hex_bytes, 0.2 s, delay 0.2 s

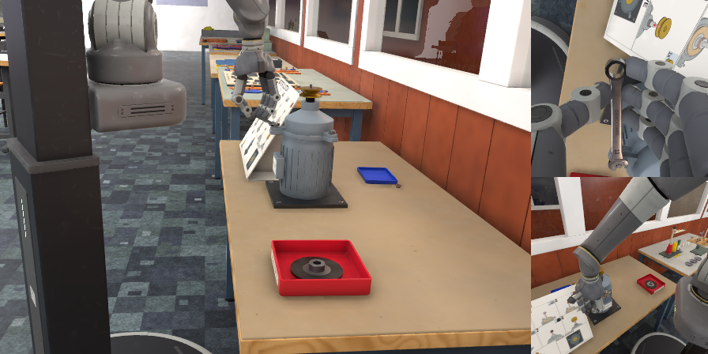R -16 274 1458, 8 100 3, 92 -9 37, 7, tips 0 -19 175, 30 12 178, 0 11 178, -30 13 178. Base. Camera 488, 1 31 95, 100 -4 0

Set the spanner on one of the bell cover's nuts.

800800800800800800FFF8008008008008008008008008008007F17F1800800800
